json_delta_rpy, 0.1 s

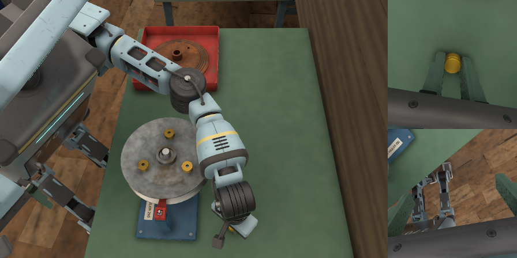R 355 -247 355, 0 0 -100, 0 -100 0, 110. L 642 30 16, 1 1 -100, -97 24 -1, 20. Base. Camera 712 -210 882, -31 45 -84, 87 49 -6

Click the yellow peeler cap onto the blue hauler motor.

{"left": {"position": {"x": -0.4, "y": -0.2, "z": 14.7}, "rotation": {"roll": -0.1, "pitch": 0.2, "yaw": -1.3}, "grip": 0.00}}
